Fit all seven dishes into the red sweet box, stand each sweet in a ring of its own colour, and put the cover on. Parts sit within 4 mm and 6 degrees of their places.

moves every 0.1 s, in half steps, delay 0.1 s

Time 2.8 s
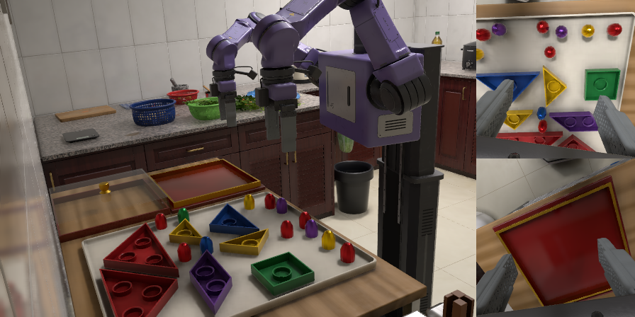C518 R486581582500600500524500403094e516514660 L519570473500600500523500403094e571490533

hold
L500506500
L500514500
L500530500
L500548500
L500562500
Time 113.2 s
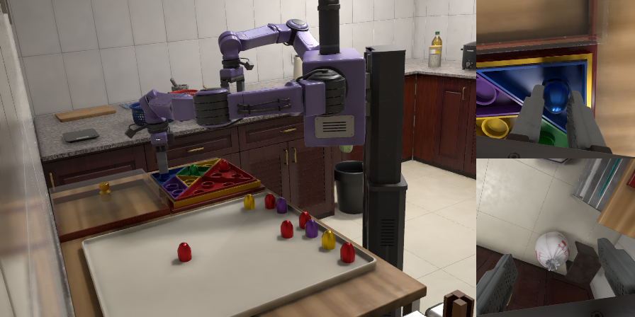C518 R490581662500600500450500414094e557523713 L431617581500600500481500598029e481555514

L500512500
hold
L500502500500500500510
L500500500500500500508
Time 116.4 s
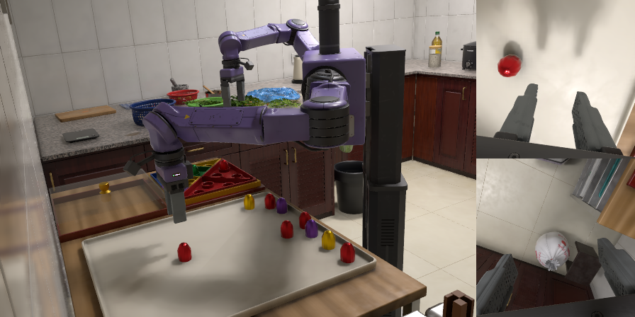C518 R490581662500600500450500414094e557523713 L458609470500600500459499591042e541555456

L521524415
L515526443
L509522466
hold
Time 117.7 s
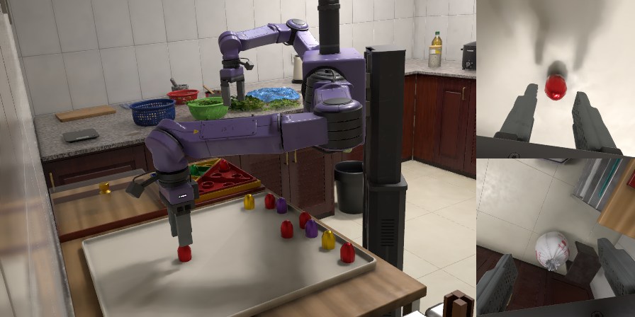C518 R490581662500600500450500414094e557523713 L462615459500600500456500590042e546556455

L502532501
L500530500
L500522500
L500516500
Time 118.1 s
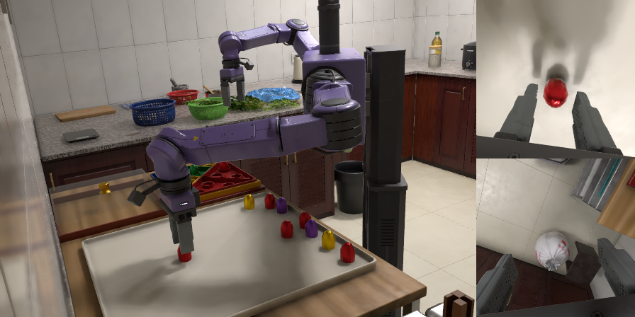C518 R490581662500600500450500414094e557523713 L462620459501600500456500590042e545556455

hold
hold
hold
L500500500500500500483
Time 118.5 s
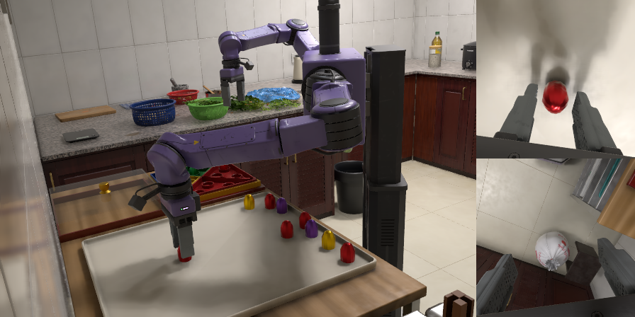C518 R490581662500600500450500414094e557523713 L462622459500600500456500590042e545557455

hold
hold
hold
L502498501
L502488507
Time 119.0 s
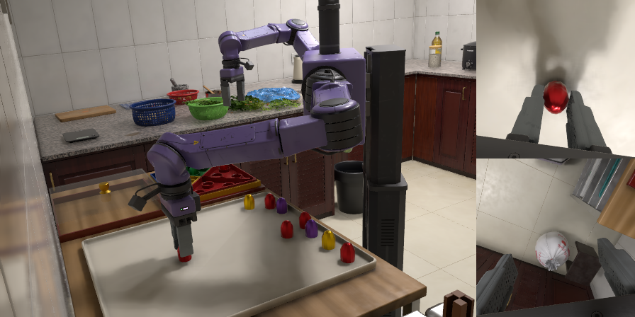C518 R490581662500600500450500414094e557523713 L462622459500600500456500590029e545557455

L502476517
L504460544
L509448573
L511444603
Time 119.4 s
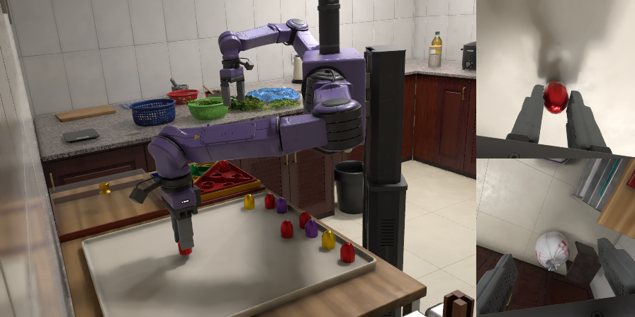C518 R490581662500600500450500414094e557523713 L462618463500600500456500590029e545557455

L513450625500500500500
L516466638
L517482643
L517492643
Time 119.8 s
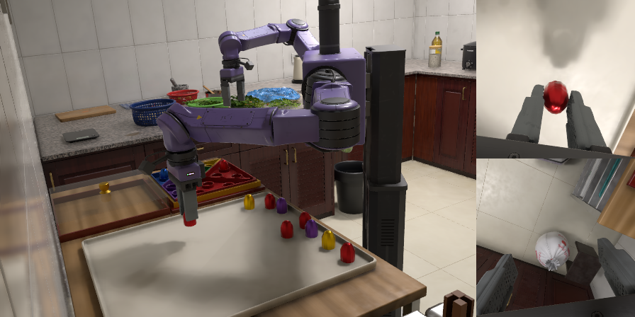C518 R490581662500600500450500414094e557523713 L464611482500600499456501590029e544556455

L517498643
L518500645
L518500645
L518500645e416492525
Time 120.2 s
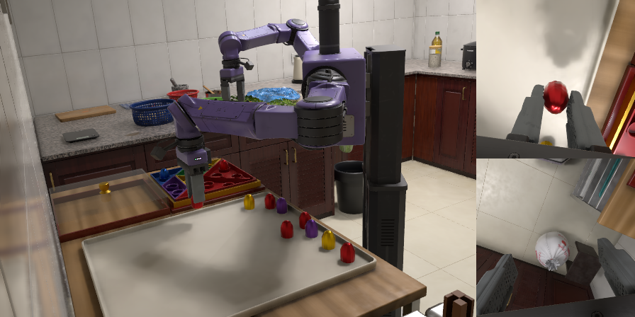C518 R490581662500600500450500414094e557523713 L466610505500600499456501590029e536555457

L517500643e410496533
L517500643e402498543
L516500645
L517500646
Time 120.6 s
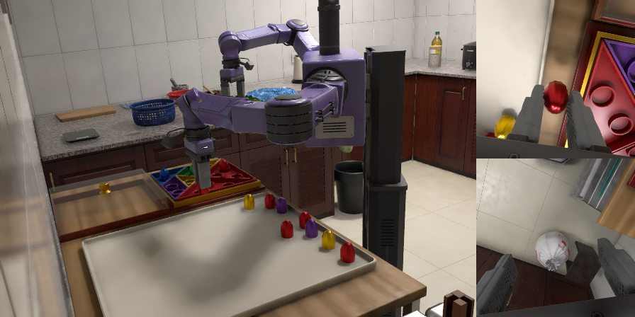C518 R490581662500600500450500414094e557523713 L468610528500600499456501590029e522554462

L518502645
L518500645e400492582
L517500643e403492594
L516502638e411494600
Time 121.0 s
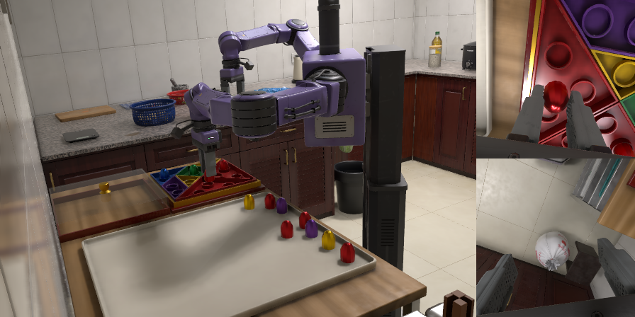C518 R490581662500600500450500414094e557523713 L471610551500600499456501590029e505552472

L515504629e421496603
L513508610
L510512587
L505516558
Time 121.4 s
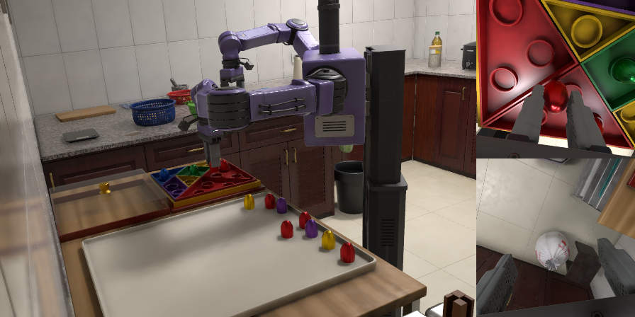C518 R490581662500600500450500414094e557523713 L473611571500600499456501590029e492551488

L502514532
L500510516
hold
hold
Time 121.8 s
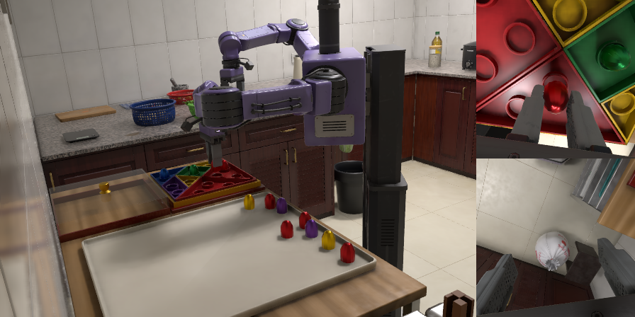C518 R490582662500600500450500414094e557523713 L473613577500600500456500590029e488552495

hold
Re501508498 L501506498
L501512498
L501520498
L501524498
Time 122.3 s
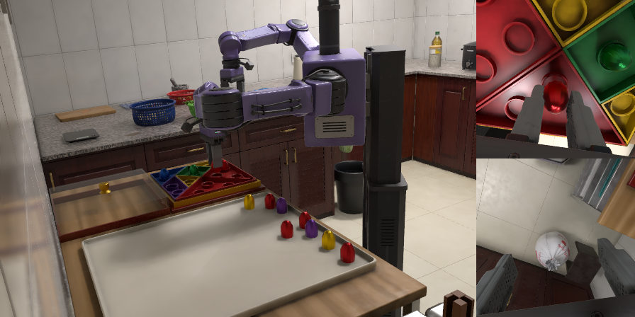C518 R490582662500600500450500414094e557523713 L473614577500600500456500590029e488553495

L501526498
L502522501
L502516501
L500512500
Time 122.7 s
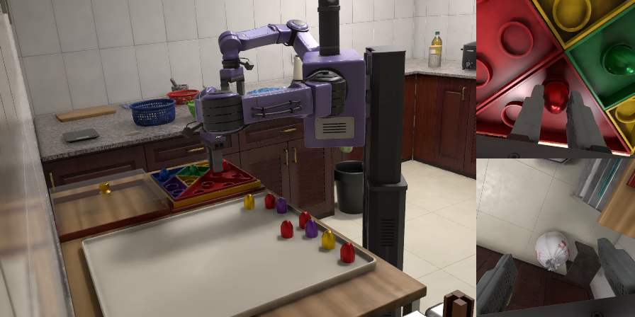C518 R490581662500600500450500414094e557524713 L474618577500600500456500590029e488555495

hold
L500504500500500500510
L500500500500500500508
L500498500
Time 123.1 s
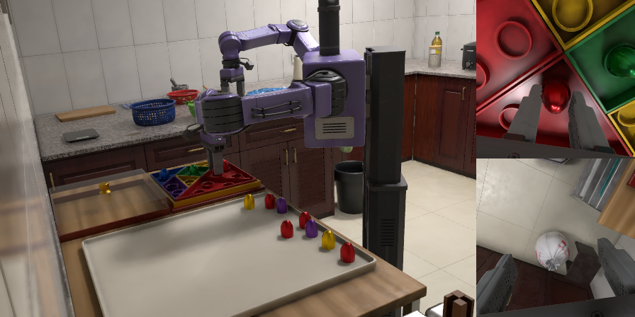C518 R490581662500600500450500414094e557524713 L474619577500600500456500590039e488555495

L500488500
L500476500
L500458500e501484498
L500442500
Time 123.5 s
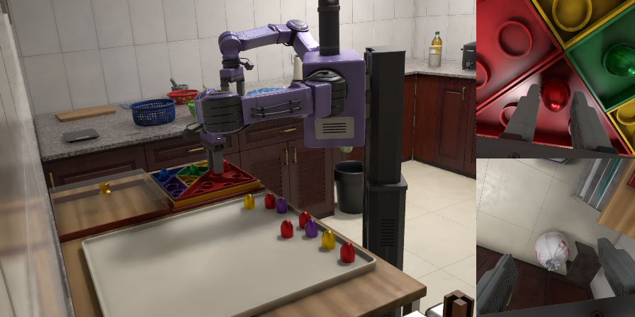C518 R490582662500600500450500414094e557524713 L473617577500600500456500590037e488554495

L500432500
L500428500
L503438500
L501452498
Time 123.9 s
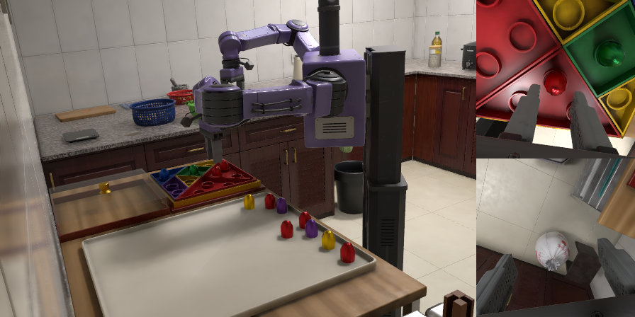C518 R490582662500600500450500414094e557524713 L474608577500600500456500590037e488550494

L500470500
hold
hold
hold
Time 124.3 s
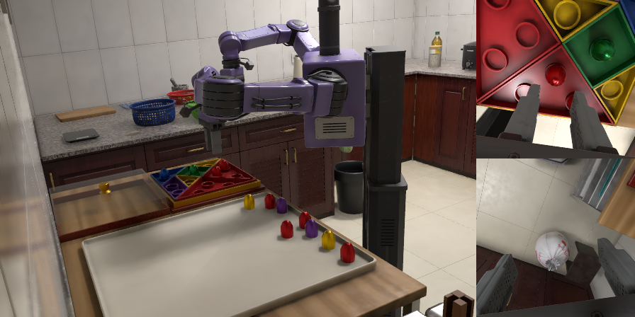C518 R490581662500600500450500414094e557524713 L474602577500600500456500590037e489546494

hold
B499500500
B491500504
B476500512
B460499521
